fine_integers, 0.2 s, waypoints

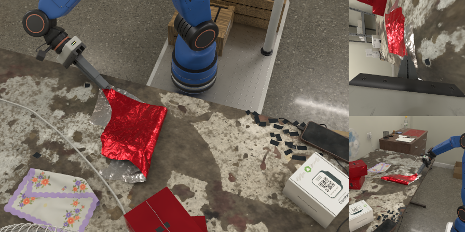R 768 -243 768, 26 81 -53, -15 -51 -85, 1. Camera 1545 245 1914, -53 -17 -83, -30 95 0
76792,-24347,76789,-21124,3102,-1883,147

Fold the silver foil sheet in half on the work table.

76791,-24354,76795,-21127,3111,-1880,0
